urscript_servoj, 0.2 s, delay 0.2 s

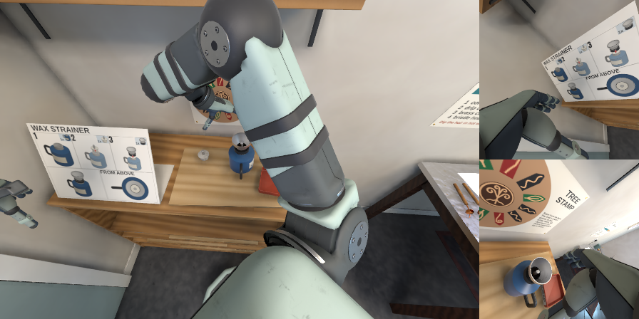R joints 144 1 11 93 69 -48 62, 467 -323 273, -1 0 -100, -32 -95 0, 81, tips 13 -23 96, 18 100 97, 3 102 98, -11 101 95. L joints 136 37 64 107 68 0 -21, 532 176 297, 0 0 -100, -100 0 0, 81, tips 13 10 103, 18 -89 104, 3 -89 105, -11 -90 102. Torso joints 795. Base. Head -44 52. Camera 109 -50 660, 44 -42 -79, -69 -72 0
servoj([2.5115, 0.0091, 0.1929, 1.6198, 1.2122, -0.8443, 1.0889]) # right
rq_move(0) # right
set_thumb([0.013, -0.023, 0.096]) # right
set_index([0.018, 0.100, 0.097]) # right
set_middle([0.003, 0.102, 0.098]) # right
set_ring([-0.011, 0.101, 0.095]) # right
servoj([2.3659, 0.6372, 1.1115, 1.8657, 1.1828, -0.0087, -0.3683]) # left
rq_move(0) # left
set_thumb([0.013, 0.010, 0.103]) # left
set_index([0.018, -0.089, 0.104]) # left
set_middle([0.003, -0.089, 0.105]) # left
set_ring([-0.011, -0.090, 0.102]) # left
set_torso([0.795])
set_base([0.000, 0.000, 0.0000])
set_head([-0.7668, 0.9138])

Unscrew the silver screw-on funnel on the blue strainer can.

servoj([2.2718, -0.0302, -0.1485, 1.3405, 1.2054, -1.3290, 1.3807]) # right
set_thumb([0.013, -0.019, 0.098]) # right
set_index([0.018, 0.095, 0.100]) # right
set_middle([0.003, 0.096, 0.102]) # right
set_ring([-0.011, 0.098, 0.098]) # right
servoj([2.3657, 0.6382, 1.1115, 1.8677, 1.1826, -0.0078, -0.3674]) # left
set_base([0.000, 0.000, 0.0001])
